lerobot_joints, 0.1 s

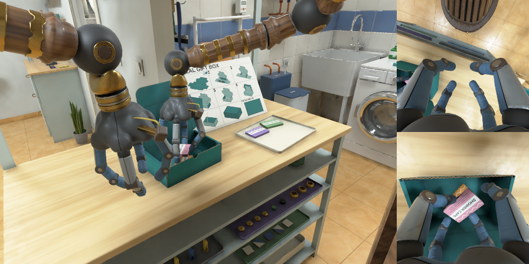R joints 32 56 -102 83 64 -75 9, 618 -51 935, -10 9 -99, 66 75 0, 50, tips 0 -35 178, 72 1 188, 0 35 178, -65 2 186. L joints 58 79 -132 133 51 -61 60, 400 178 1036, 1 -14 -99, -89 45 -7, 55, tips 0 37 179, 37 0 179, 0 -38 179, -37 0 179. Torso joints 623. Base. Camera -68 329 1377, 75 -49 -44, -57 -82 -4
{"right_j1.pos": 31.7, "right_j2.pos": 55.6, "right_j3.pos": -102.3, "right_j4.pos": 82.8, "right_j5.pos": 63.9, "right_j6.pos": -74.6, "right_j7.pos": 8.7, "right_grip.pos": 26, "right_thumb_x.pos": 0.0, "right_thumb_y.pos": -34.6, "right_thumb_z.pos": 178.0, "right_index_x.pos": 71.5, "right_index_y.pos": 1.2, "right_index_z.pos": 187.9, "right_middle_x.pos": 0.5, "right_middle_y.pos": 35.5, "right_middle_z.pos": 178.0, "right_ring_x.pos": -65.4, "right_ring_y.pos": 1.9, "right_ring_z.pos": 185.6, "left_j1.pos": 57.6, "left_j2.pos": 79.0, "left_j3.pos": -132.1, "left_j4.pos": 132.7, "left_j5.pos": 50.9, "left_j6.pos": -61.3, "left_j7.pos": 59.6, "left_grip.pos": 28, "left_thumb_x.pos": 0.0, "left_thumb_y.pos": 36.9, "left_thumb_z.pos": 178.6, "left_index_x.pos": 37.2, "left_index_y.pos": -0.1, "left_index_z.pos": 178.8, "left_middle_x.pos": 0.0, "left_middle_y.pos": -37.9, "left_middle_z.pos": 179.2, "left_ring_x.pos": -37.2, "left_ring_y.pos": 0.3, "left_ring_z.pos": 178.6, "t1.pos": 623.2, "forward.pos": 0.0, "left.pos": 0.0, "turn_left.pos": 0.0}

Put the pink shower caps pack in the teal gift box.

{"right_j1.pos": 31.3, "right_j2.pos": 55.7, "right_j3.pos": -103.8, "right_j4.pos": 83.9, "right_j5.pos": 60.7, "right_j6.pos": -74.4, "right_j7.pos": 11.1, "right_grip.pos": 18, "right_thumb_x.pos": 0.0, "right_thumb_y.pos": -12.9, "right_thumb_z.pos": 167.3, "right_index_x.pos": 70.6, "right_index_y.pos": 1.4, "right_index_z.pos": 187.8, "right_middle_x.pos": 0.2, "right_middle_y.pos": 3.4, "right_middle_z.pos": 161.4, "right_ring_x.pos": -65.5, "right_ring_y.pos": 2.0, "right_ring_z.pos": 185.5, "left_j1.pos": 57.7, "left_j2.pos": 79.0, "left_j3.pos": -132.1, "left_j4.pos": 132.7, "left_j5.pos": 50.9, "left_j6.pos": -61.3, "left_j7.pos": 59.6, "left_grip.pos": 28, "left_thumb_x.pos": 0.0, "left_thumb_y.pos": 37.0, "left_thumb_z.pos": 178.6, "left_index_x.pos": 37.6, "left_index_y.pos": -0.6, "left_index_z.pos": 179.5, "left_middle_x.pos": 0.4, "left_middle_y.pos": -37.7, "left_middle_z.pos": 179.3, "left_ring_x.pos": -36.7, "left_ring_y.pos": 0.2, "left_ring_z.pos": 178.6, "t1.pos": 623.3, "forward.pos": -0.2, "left.pos": 0.1, "turn_left.pos": 0.0}
